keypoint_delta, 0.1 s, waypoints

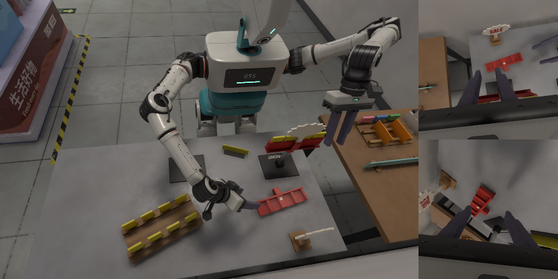R 198 804 271, 68 72 15, -56 37 74, 82. L 443 559 385, 6 91 -42, -99 0 -14, 35. Base. Camera 1676, 5 83 56, 100 -6 0

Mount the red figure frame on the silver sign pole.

R529506486483524492502489516 L500500499501501502501501502 B500500500
